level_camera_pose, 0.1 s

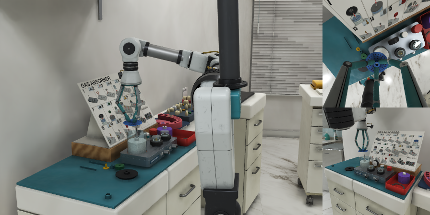R -122 465 1673, 0 100 0, 99 0 10, 14, tips 0 -12 199, 12 7 199, -12 8 200. Base. Camera 665, 0 24 97, 100 1 0
R469616668500600500599500510014t500500500i500500500m500500500 B500500500

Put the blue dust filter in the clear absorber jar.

R473620672500600500599500516000t500509497i489494496m513492495
